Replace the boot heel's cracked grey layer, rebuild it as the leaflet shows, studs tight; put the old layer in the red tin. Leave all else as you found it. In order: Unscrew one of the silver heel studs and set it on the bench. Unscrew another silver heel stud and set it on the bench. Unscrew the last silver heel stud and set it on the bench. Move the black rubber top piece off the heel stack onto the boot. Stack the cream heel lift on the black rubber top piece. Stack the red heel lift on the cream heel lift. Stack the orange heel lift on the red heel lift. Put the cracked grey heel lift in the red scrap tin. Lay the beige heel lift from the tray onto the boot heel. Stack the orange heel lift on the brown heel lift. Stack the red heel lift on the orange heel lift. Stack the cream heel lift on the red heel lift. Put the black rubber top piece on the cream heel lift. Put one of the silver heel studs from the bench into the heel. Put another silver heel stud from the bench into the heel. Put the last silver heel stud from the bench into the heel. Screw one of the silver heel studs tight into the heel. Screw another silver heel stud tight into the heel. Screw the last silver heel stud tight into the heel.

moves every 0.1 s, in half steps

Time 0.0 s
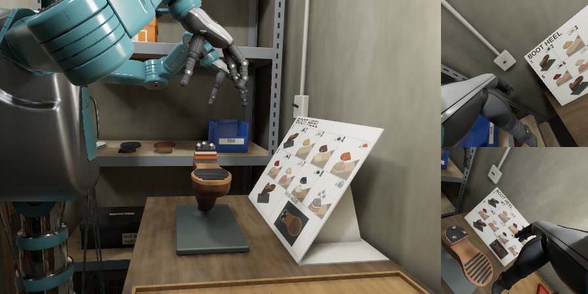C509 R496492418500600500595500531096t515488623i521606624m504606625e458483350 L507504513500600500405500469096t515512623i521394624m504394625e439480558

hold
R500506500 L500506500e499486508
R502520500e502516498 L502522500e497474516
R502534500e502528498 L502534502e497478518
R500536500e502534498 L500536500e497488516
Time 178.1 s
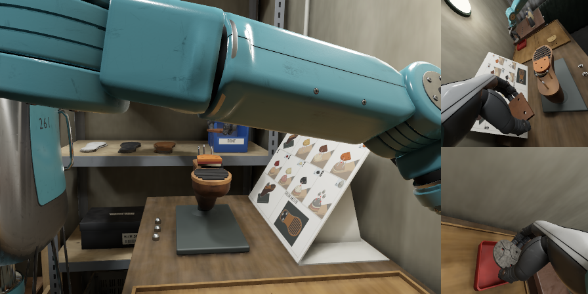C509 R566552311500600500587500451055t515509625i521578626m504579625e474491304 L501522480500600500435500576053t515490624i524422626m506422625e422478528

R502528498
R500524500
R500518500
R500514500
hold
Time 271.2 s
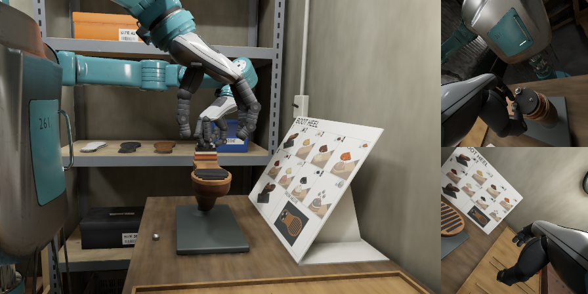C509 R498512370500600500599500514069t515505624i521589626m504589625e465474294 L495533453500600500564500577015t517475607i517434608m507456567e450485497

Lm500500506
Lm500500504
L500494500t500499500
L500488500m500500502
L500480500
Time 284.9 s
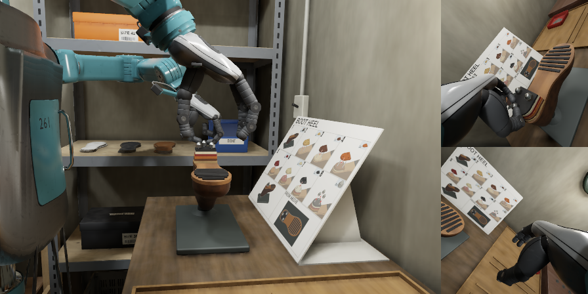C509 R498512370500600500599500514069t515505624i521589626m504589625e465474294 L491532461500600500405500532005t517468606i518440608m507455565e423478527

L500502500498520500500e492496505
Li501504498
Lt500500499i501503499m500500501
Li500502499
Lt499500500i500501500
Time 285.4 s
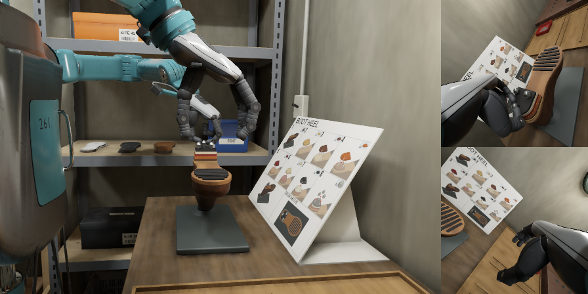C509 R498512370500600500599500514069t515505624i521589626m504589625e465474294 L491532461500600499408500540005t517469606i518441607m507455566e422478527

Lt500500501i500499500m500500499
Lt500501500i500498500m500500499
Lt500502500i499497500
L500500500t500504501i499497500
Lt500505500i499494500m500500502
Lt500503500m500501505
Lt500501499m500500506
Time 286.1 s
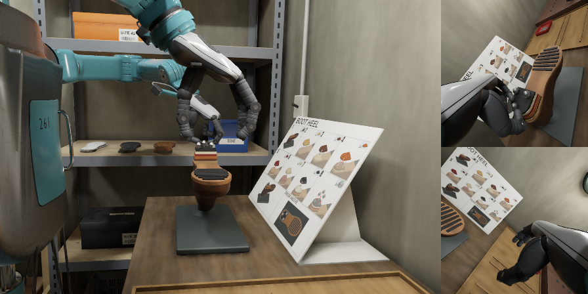C509 R498512370500600500599500514069t515505624i521589626m504589625e465474294 L490532461500600500408500540014t517474607i517434608m507456567e422478527

Lm500500506
hold
L500496500m499500503
L500490500
L500480500
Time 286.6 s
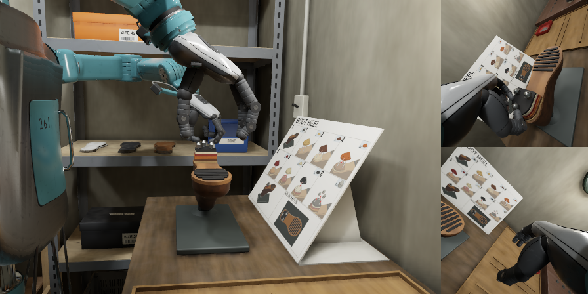C509 R498512370500600500599500514069t515505624i521589626m504589625e465474294 L491531461500600500408500540014t517474606i517433608m506456574e422477527

L500474500
L500470500
L500470500
L500476500
L500484500
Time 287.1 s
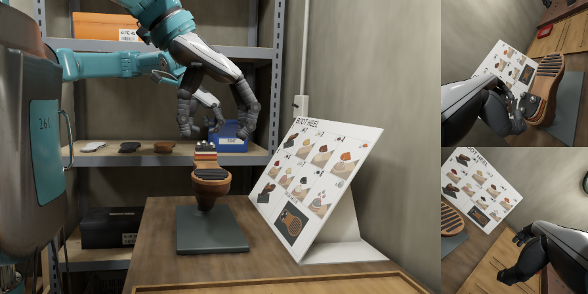C509 R498512370500600500599500514069t515505624i521589626m504589625e465474294 L490524461500600500408500540014t517474606i517433608m506456574e422474527

hold
hold
hold
Lt500500501i500499502m500500501
Lt501506509i499491511m500499510
Lt500519517i501478517m499490532
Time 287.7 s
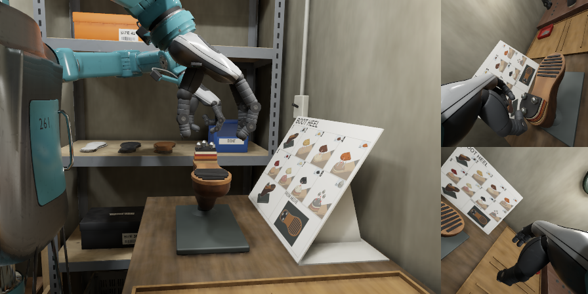C509 R498512370500600500599500514069t515505624i521589626m504589625e465474294 L490523461500600500408500540020t518477612i516427616m506456581e422474527

Lt499531516i505468513m499461547
Lt500530508i504475505m501441538
Lt498520500i505488500m502455517
Lt498509498i503494499m502473502
Lm500489500
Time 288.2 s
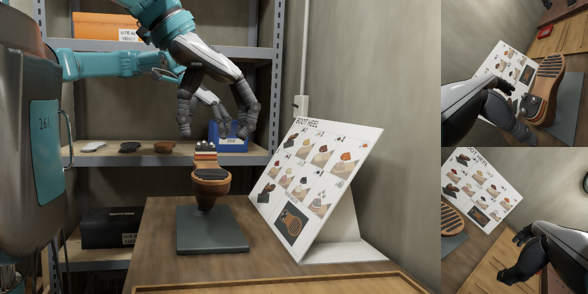C509 R498512370500600500599500514069t515505624i521589626m504589625e465474294 L490523461500600500408500540096t516511623i523395624m507398625e422474527

Lm500494500
L500500500500496500500t500494501i501506501m500504500
L500500500500480500500t500488501i501512501m500511499
L500500500502462500500t500485501i500514501m500512500
L500500502502452500500t500488500i500512500m500512500
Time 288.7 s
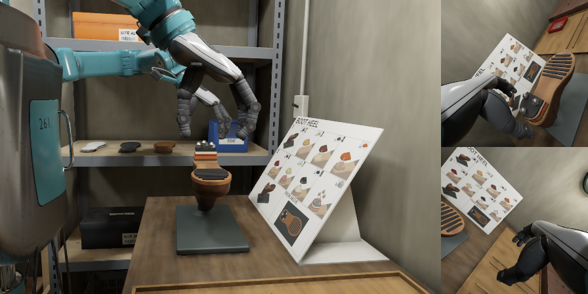C509 R498512370500600500599500514069t515505624i521589626m504589625e465474294 L490524461500600500404500527080t515500625i524406625m506404625e423474526

L500500502500450500500t500489500i500512500m500512500e521484483
L500500500500450500500t500488500i500511500m500512500
L500500500500450500500t500487500i500512500m500512500
L500502500500450500500t500489500i500512500m500512500
L500500500500450500500t500491500i500512500m500512500
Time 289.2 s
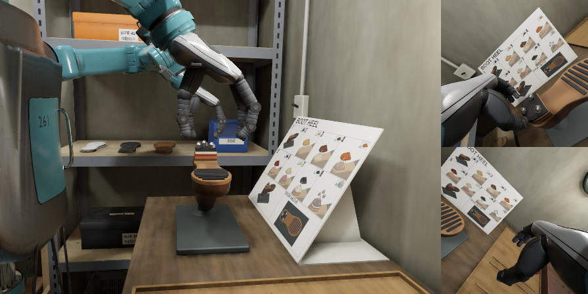C509 R498512370500600500599500514069t515505624i521589626m504589625e465474294 L490524461500600499402500481044t515482625i524424626m506423625e430471521

L500500500502450500500t500491500i500511500m500512500
L500500500502452500500t500491500i500506500m500505500e534486466
L500500500500452500500t500497500i500504500m500505500
L500500500500450500500t500496500
L500500500500450500500t500497499i500503499m500503499
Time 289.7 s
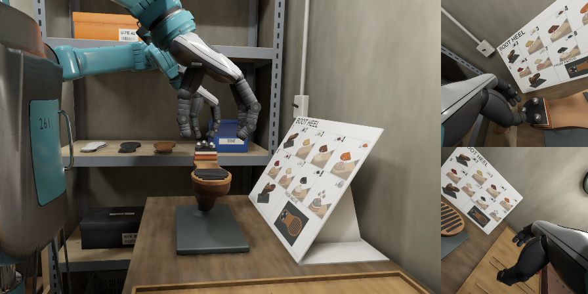C509 R498512370500600500599500514069t515505624i521589626m504589625e465474294 L490524461500600500423500436022t515473625i524435626m506435625e439469512

L498500500500450500500t500498500i500501500m500501500e529484460
L498502500500450500500t500499500e521466459
L500500500502452500500e519458455
L500500500502452502500e517458453
L500500500500450502500e515460451
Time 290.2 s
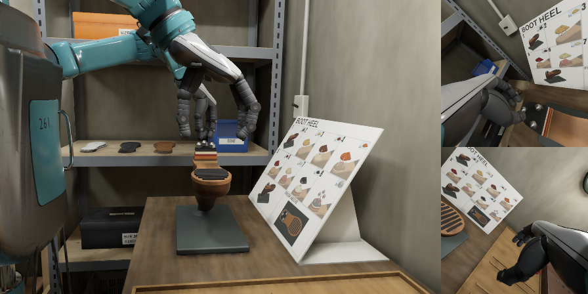C509 R498512370500600500599500514069t515505624i521589626m504589625e465474294 L490524461500600500460500408020t515471625i524436626m506435625e445461501

L500500500500450500500e511462453
L500500500500450500500e509464453
L500500500500452500500e509468451
L500500500500452500500
L500500500500452500500e512500469
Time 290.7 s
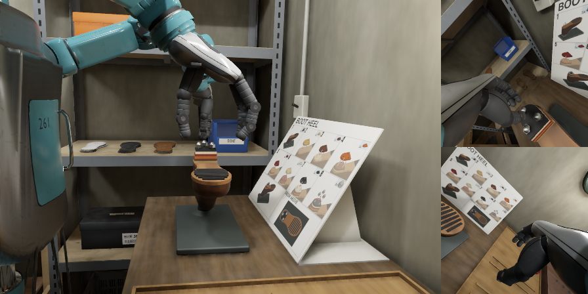C509 R498512370500600500599500514069t515505624i521589626m504589625e465474294 L490524461500600500500500400020t515471625i524436626m506435625e447454489

L500500500500456500500
L500500498500472500500
hold
hold
hold
L500506502
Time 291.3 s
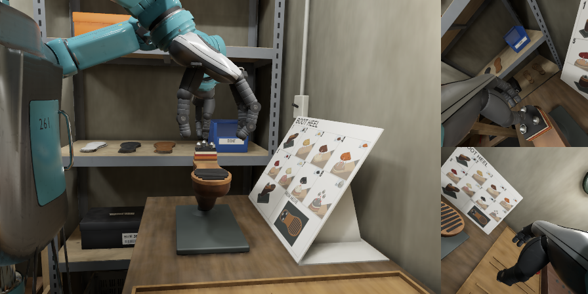C509 R498512370500600500599500514069t515505624i521589626m504589625e465475294 L490524461500600500522500402020t515471625i524436626m506435625e449454486

L500514500
L500518500
L500520500
L500516500
L500512500
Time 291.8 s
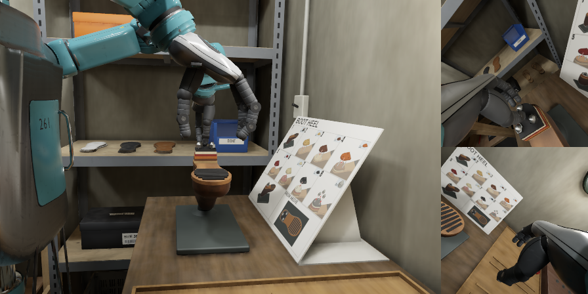C509 R498512370500600500599500514069t515505624i521589626m504589625e465475294 L490528461500600500521500402020t515471625i524436626m506435625e450457486

hold
hold
Lt500497500i500504500m500503500
Lt500495500i500506500m500505500
Lt500495500i500506500m500505500
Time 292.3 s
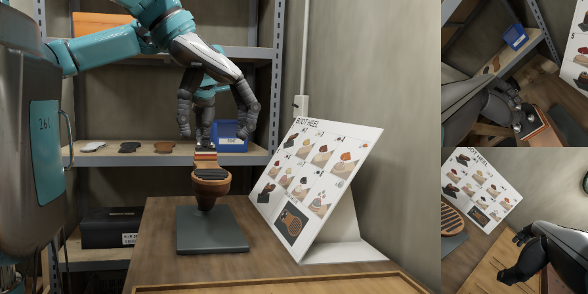C509 R498512370500600500599500514069t515505624i521589626m504589625e465475294 L490529461500600500521500402017t516470625i524438626m506437625e450457486

Lt500495500i500506500m500505500
Lt500500499i500502500m500505500
Lt500500499m500505500
Lt500497499i499503499m500501500
Lt500492499i499505499m500501499
Lt501489498i499507498m500502498
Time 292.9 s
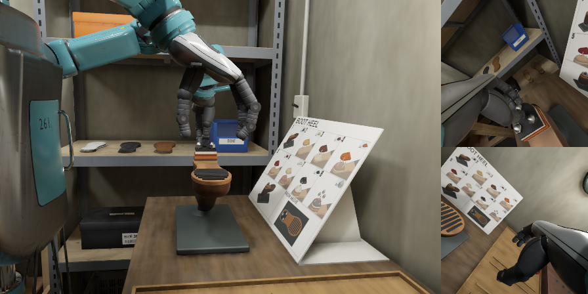C509 R498512370500600500599500514069t515505624i521589626m504589625e465475294 L490529461500600500521500402010t515468625i524442626m506443626e450457486

Lm500503498
L500500500500508500500
L500500500500546500500
L502500500500588500500t501490497e474474538
L500500502500608500500t501490497m499504499
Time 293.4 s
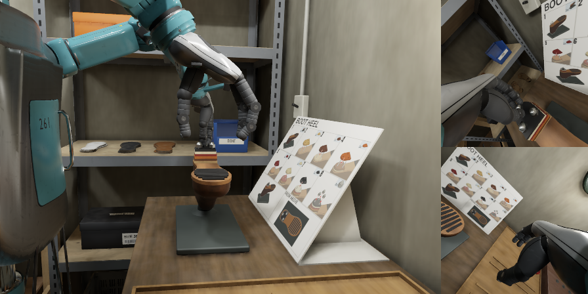C509 R498512370500600500599500514069t515505624i521589626m504589625e465474294 L490529461500600500489500401008t516466625i525443626m507444625e447454490

L500500502500612500500t500489497i498507498
L502500502500612500500t500488496m500504498e449486575
L502502500500612500500i498507497
L500502500500612500500
L500502500498612500500e433520582
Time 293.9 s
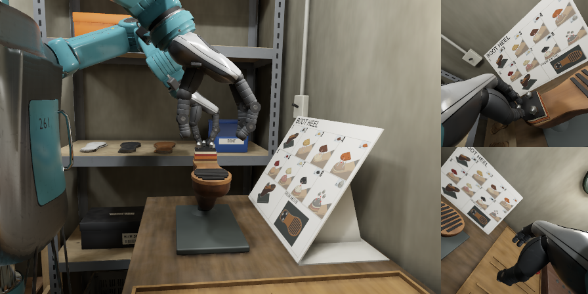C509 R498512370500600500599500514069t515505624i521589626m504589625e465474294 L490529461500600501409500459007t516466624i524443626m506444625e434453510

L500500500498606500500
L500500498500598502500
L500502498500588502500e464510532
L500502498498578500500
L500500498498570500500e489528519
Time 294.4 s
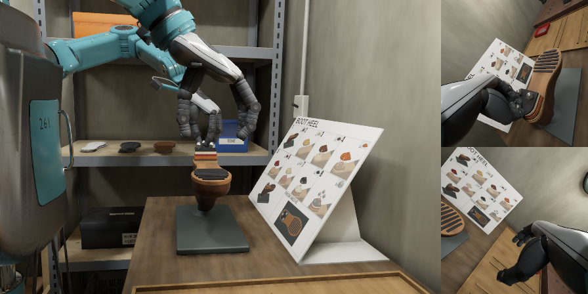C509 R498512370500600500599500514069t515505624i521589626m504589625e465474294 L490529461500600500409499542007t516466624i524443626m506444625e422457522

L500500498500570500500e497552522
L500500498500572500500e509578519
L500500498500576500500e517586511
L500500498500582500500t499488496i499507498
L500500498500594500500
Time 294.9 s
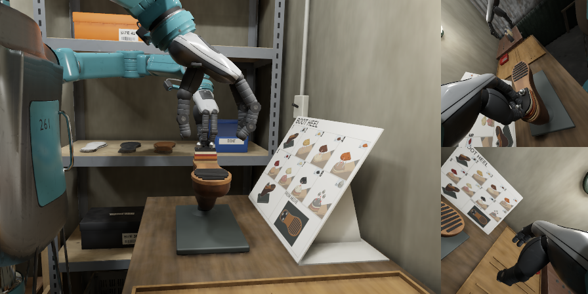C509 R498512370500600500599500514069t515505624i521589626m504589625e465475294 L491529461500600500463500593007t516466624i524443626m506445625e425474525

L498500498500604500500
L498502498500612500500
L498500498500614500500
L498500498502614500500e575502415
L498498498502596500500t499492498i499504499m500502499
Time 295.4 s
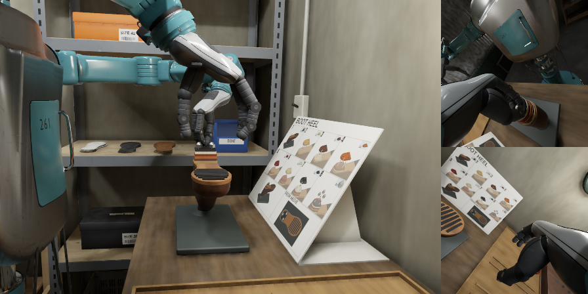C509 R498512370500600500599500514069t515505624i521589626m504589625e465475294 L490529461500600499558501581007t516466624i525444626m506445625e442481510

L498496498504540500500t500498500i500501500m500501500e526486464
L498494498504482500500t500501500i500499500m500498500
L498494500504434500500m500497500
L500496500502406500500t500501500i500498500m500496500e440486570
L500498500502396500500t500501499i500497499m500496500
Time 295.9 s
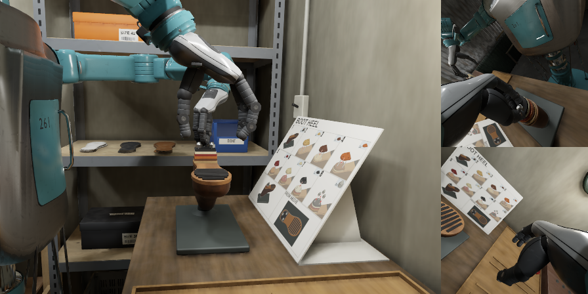C509 R498512370500600500599500514069t515505624i521589626m504589625e465474294 L490528461500600500522500598013t515470625i525442626m506442625e439479514

L500498502502394500500t500503499i500493499m500494500
L500500502500392500500t500503499
L500500502500396498500t500502500i499496500e440458540
L504502502500408498500t500499501m499497501e455444521
L504504502498420500500
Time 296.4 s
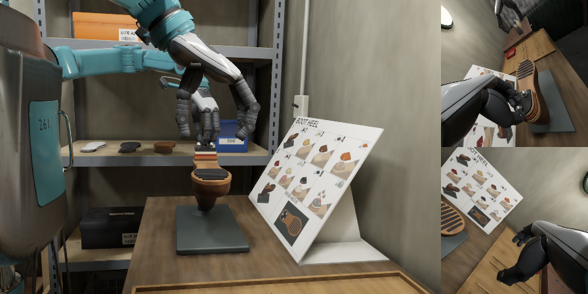C509 R498512370500600500599500514069t515505624i521589626m504589625e465475294 L490528461500600501443499582020t515472624i524436625m506437625e423470526

L502502502498424500500
L498502500500424500500
L498500500502424500500m500501500e507486492
L500498500500420500500
L502498500500410498500
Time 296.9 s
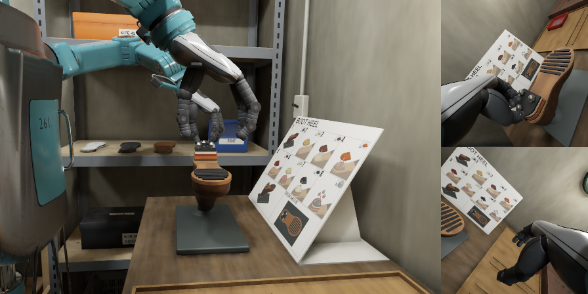C509 R498512370500600500599500514069t515505624i521589626m504589625e465474294 L490528461499600500402499518020t515471625i524436625m506436625e423463524

L502500500500404498500
L502500500500398500500e562480440
L500500500500394500500
L500498500502394500500e567484420
L500500500502394500500
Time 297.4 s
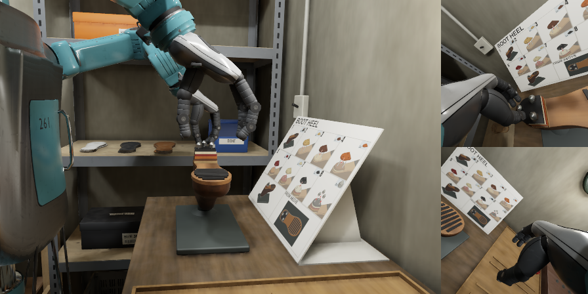C509 R498512370500600500599500514069t515505624i521589626m504589625e465474294 L490528461500600499427500431019t515471625i524436625m506436625e438460509

L500500500502394502500e555502422
L498502500500394502500e545494421
L498500500500394502500e535480418
L498500498502406500500t500493499i500504500m500505500
L498504498502434500500
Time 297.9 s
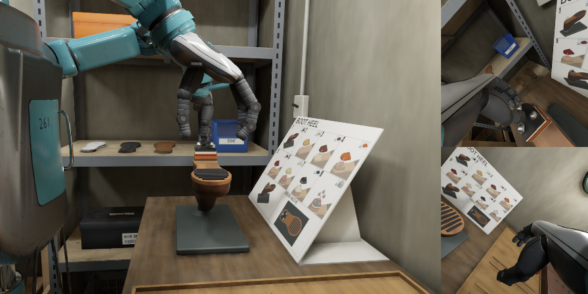C509 R498512370500600500599500514069t515505624i521589626m504589625e465474294 L490528461500600500510500400014t515468625i524437625m506439625e449458490

L498508500500462500500i500505500m500505500
L500506502500484500500t500501500i500505500m500505500
Li500505500m500505500
Li500499500m500505500
Lt501496499i500501499m500500499
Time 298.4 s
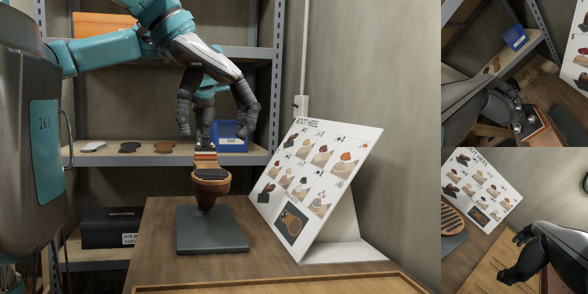C509 R498512370500600500599500514069t515505624i521589626m504589625e465474294 L490529461500600500521500402011t515469625i524441626m506445626e451460488

L502502500500520500500t501491498i499503499m500501499
L502502500500564500500t501488497i499505499m500503498
L500502502500598500500t501488497i499505499m500505498e471476546
L500500502500612500500t500490497
L502500502500614502500i499505498e452482571
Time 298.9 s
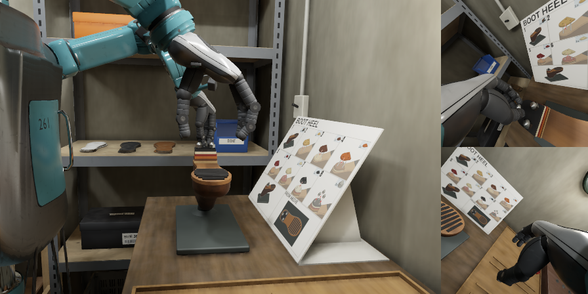C509 R498512370500600500599500514069t515505624i521589626m504589625e465475294 L490529461500600500452500412007t516466624i524442626m506445625e445456496

L502502502500614502500t499490497
L502502500498614500500e437502584
L502500500498614500500
L500500500500612500500
L500502498500610500500e438520562
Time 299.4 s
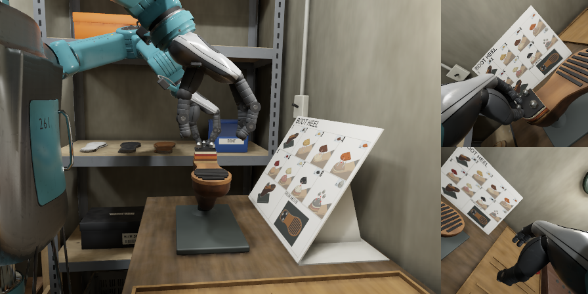C509 R498512370500600500599500514069t515505624i521589626m504589625e465474294 L490529461499600501400499497007t516466624i524443625m506445625e429458517

L500502498498602500500e450504539
L500502498498588500500
L500502498498576500500
L500500498500572500500e495534516
L500500498500572500500e505564518
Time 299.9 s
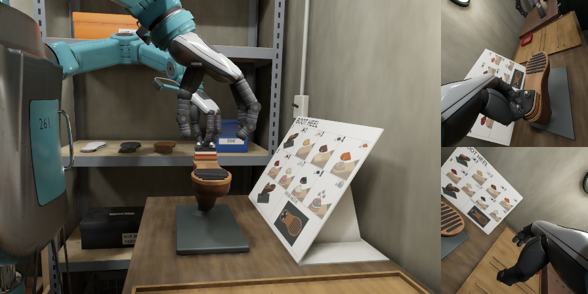C509 R498512370500600500599500514069t515505624i521589626m504589625e465474294 L490529461500600501425499566007t516466624i524443625m506444625e422462524

L500500498500574500500
L500500498498580500500t498490497i499504499e524578500
L500500498500592500500
L498500498500602500500
L498502496500610500500
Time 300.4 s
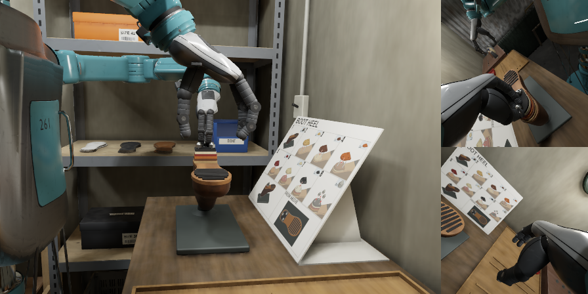C509 R498512370500600500599500514069t515505624i521589626m504589625e465475294 L490529461500600500487500599007t515466624i524442625m506445625e430479522

L498502498500614500500e579516427
L498500498502616500500
L498500498502604500500t499492498i500503499m500503499e565492418
L498496498502552502500t500497499i500501499m500501499
L498492498504492502500t500501500i500499500m500498500
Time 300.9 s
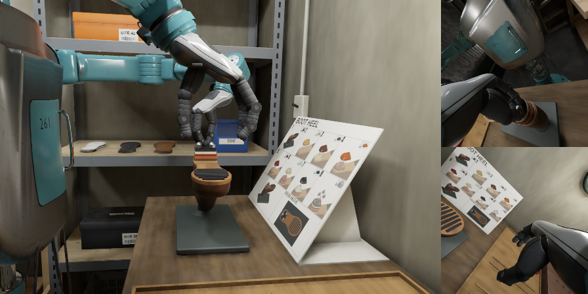C509 R498512370500600500599500514069t515505624i521589626m504589625e465474294 L490529461499600499565501576008t515468625i524443625m506446625e446480505

L498494500504442500500m500497500
L500494500504410500500t499501499i500498500m500497500e444488568
L500498500502396500500t500502499i500497500m500497500
L500500502500394500500t500504500i500495500m500494500e428478567
L500500502500394500500t501504500m500494500
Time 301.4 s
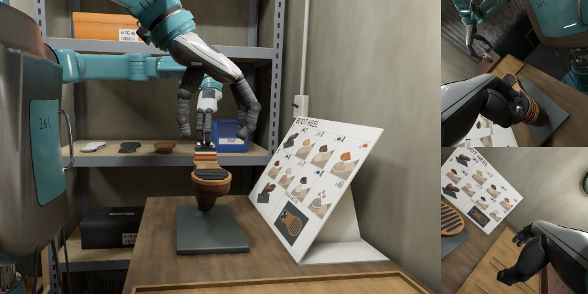C509 R498512370500600500599500514069t515505624i521589626m504589625e465474294 L490528461499600501487499599018t514471624i524438625m506439625e432477520

L500500502500396500500t501501500i500497500m500495500
Re502500500 L504502502500406498500t501499500e454452525
L506504504500416498500t500498500m499497501
L502504502500422500500m500496501
L498500500500424500500m500499500
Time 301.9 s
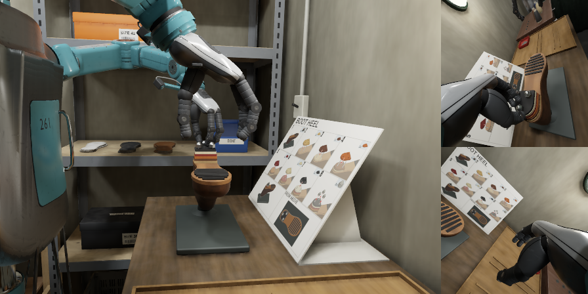C509 R498512370500600500599500514069t515505624i521589626m504589625e465474294 L490528461499600500420499560020t515471624i524436625m506435625e421466526

L498500500500426500500e505484492
L502500500500420500500m500501500
L502498500500410500500
L502498500500400498500
L502498500500396498500
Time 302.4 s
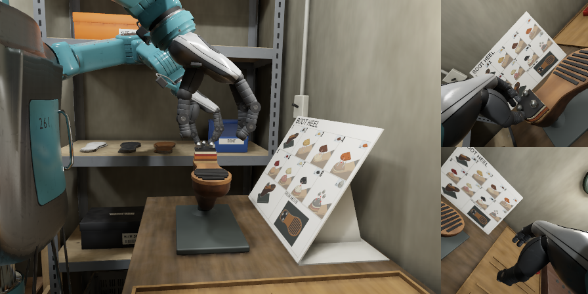C509 R498512370500600500599500514069t515505624i521589626m504589625e465474294 L490528461500600499401500484020t515471624i524436625m506436625e428462520

L500500500502394500500e568480429
L500500502502394500500
L500500500502394500500
L498500500500394502500e555500422
L498502500500394502500e545488419
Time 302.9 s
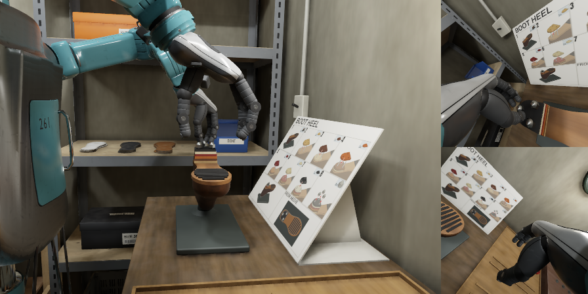C509 R498512370500600500599500514069t515505624i521589626m504589625e465474294 L490528461500600499449499414020t515471624i524436625m506436625e444460502

L498502500502394502500e534470412
L498500498502404502500t500496500i500504500m500504500e525476424
L500502498502430500500m500505500
L500508500500458500500t500496500i500505500m500505500
L500506500500482500500t500496500i500505500m500505500
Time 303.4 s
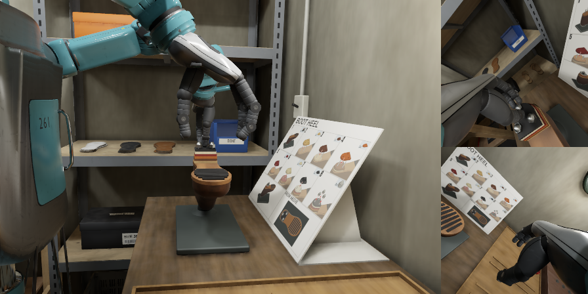C509 R498512370500600500599500514069t515505624i521589626m504589625e465474294 L490529461500600500519500402013t515468624i524440625m506440625e450458487

Lt500501500i500505500m500505500
Li500501500m500505500
Lt500497499i499502499m500501499
L500502500500518500500t501492498i499503499m500501499
L500502500500560500500t501488497i499504498m500502498e483480523
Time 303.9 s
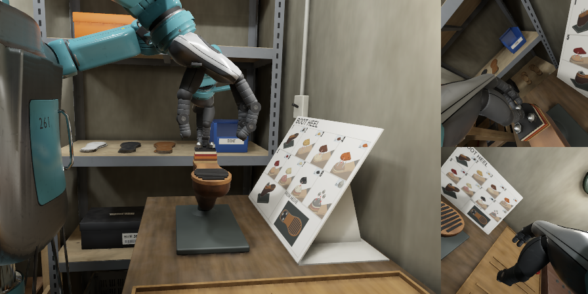C509 R498512370500600500599500514069t515505624i521589626m504589625e465474294 L490529461500600500511500401009t516467624i524442625m506443625e450458487

L500502502500596500500i499505498m500504498
L500502502500610500500t500490497
L502502502500612502500t499490497e454482571
L502502502500614502500
L502502500498614500500e439504586
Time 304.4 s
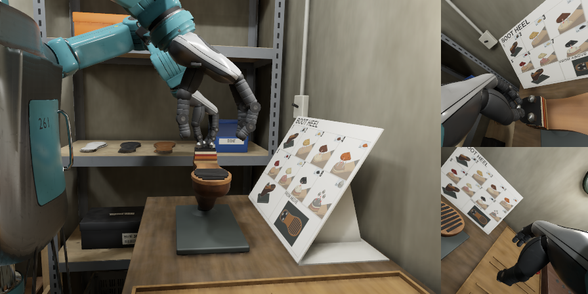C509 R498512370500600500599500514069t515505624i521589626m504589625e465474294 L490529461499600500422500438007t517466624i524443625m506444625e440453502

L502502500498612500500
L500502500500612500500e433518578
L500502500500610500500
L500502498498604500500e449506543
L500502500498590500500
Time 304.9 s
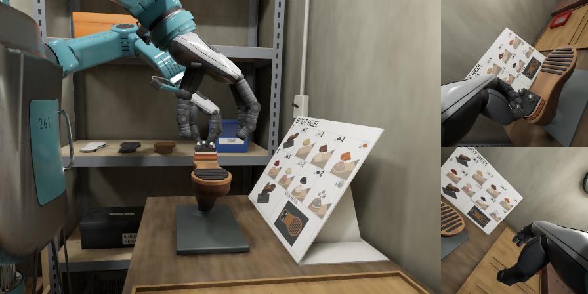C509 R498512370500600500599500514069t515505624i521589626m504589625e465474294 L490529461500600501405499531007t516466624i524443625m506443625e424456520

L500502498498576500500
L502502498500570500500e495540520
L502500498500570500500e506574524
L500500498500574502500e515590519
L500500498498578502500e520588507
